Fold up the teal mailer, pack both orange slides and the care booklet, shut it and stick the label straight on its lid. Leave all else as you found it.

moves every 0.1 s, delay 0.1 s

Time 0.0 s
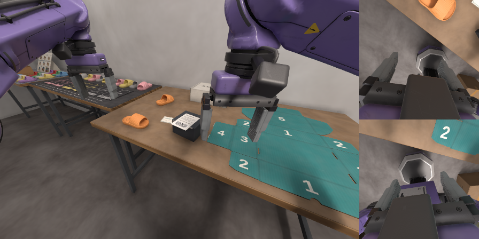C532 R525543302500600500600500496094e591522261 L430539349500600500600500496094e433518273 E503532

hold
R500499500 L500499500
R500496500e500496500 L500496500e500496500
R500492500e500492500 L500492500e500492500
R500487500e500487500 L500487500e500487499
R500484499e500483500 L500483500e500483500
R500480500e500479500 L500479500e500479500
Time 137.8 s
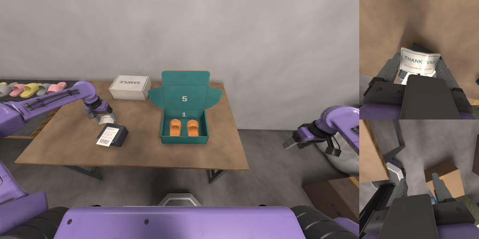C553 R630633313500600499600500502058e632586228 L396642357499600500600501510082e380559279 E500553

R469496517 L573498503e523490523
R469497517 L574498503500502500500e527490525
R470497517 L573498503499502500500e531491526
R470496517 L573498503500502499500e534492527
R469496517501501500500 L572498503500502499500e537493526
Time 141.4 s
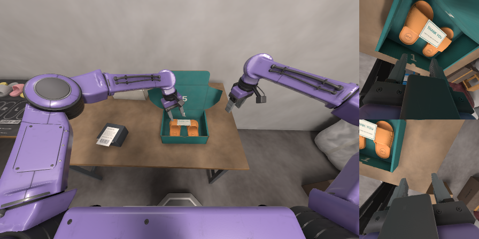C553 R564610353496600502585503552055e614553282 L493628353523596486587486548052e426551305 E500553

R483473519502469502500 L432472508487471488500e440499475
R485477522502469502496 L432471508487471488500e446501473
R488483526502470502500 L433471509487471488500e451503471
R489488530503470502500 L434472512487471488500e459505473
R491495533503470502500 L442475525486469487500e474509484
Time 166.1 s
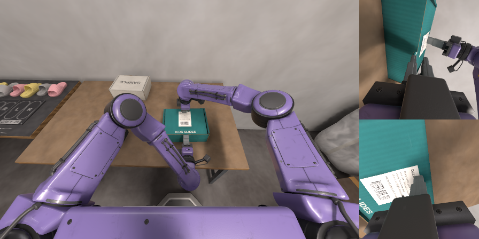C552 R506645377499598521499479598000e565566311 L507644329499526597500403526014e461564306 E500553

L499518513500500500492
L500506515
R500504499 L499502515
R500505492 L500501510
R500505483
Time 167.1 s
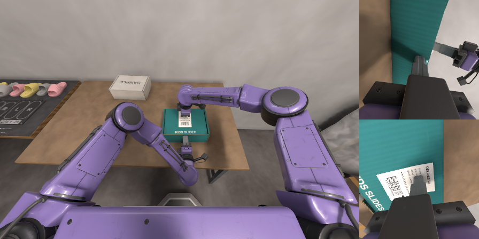C553 R507645366499597523499477597000e571562309 L507651334499526597500403526000e457575308 E500553

R501507472
R501507473
R501507473
R501507472
R501507472e507497498
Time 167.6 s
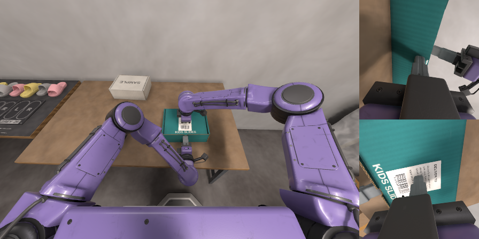C553 R507646355499597523499477597000e575557307 L507651334499526597500403526000e457575308 E500553

R501507479
hold
hold
hold
hold
R504481498 L497497486
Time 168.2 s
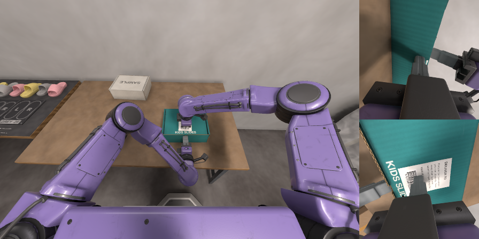C553 R507646351499597523499477597000e576557307 L507651334499526597500403526000e457575308 E500553

R512459500e515480490 L493493471
R530449503e532477483 L488492469
R549460499499500500510e545484478 L484492480500500500513
R561471498500500500508e553490473 L481494491
R566476499500500500540e554494469 L481495496500499500540
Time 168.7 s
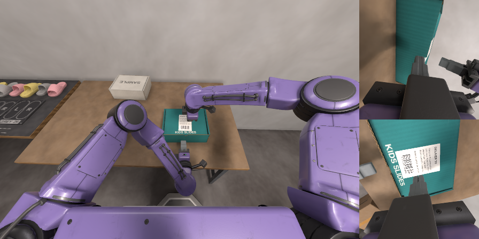C552 R519630351499598521499479598010e591549300 L502648325500526597500403526013e459570307 E500553

R566477498500500500540e552498466 L480496496500499500540
R562478497499500499540e546501466 L481495496500500500540
R543485497499500499540 L487496497500500500540
R521493499499500499534 L494498499500500500513
hold
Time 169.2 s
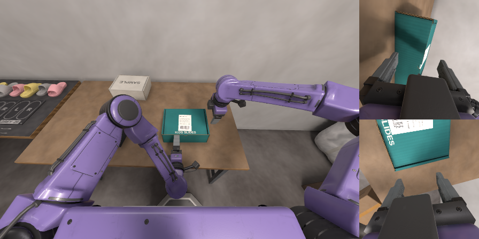C553 R543622350499598521499479598086e607549288 L495646323499526596500404526093e457567307 E500553

hold
hold
hold
hold
hold
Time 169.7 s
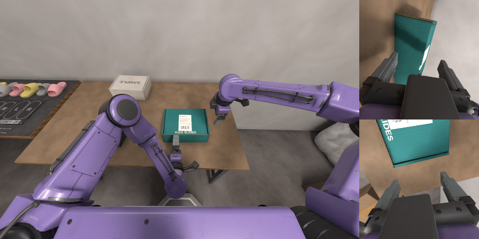C553 R545622350499598521499479598094e608549287 L495646323499526596500404526094e457567307 E500553

R478506497497501500500
R456512494493501500500
R439516491491501500500e453497534
R436516491490500500472e451502532
R438516491490500500500e449506529
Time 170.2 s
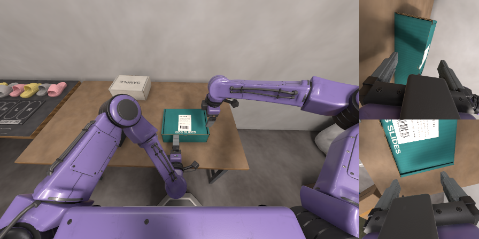C553 R532625349500599514500486599094e598547294 L495646323499526596500404526094e457567307 E500553

R442518492491500500464e448508525
R453526493493501500500e457516521
R466535495495500501471e469521516
R482539497e483522511
R494537500499500501489e491519507
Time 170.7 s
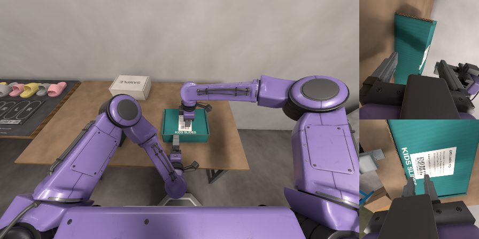C553 R509635345501600501500499600011e577553305 L495646323499526596500404526094e457567307 E500553

R501528500e496515505
R501520500
R500510500
hold
R500506500500500500500
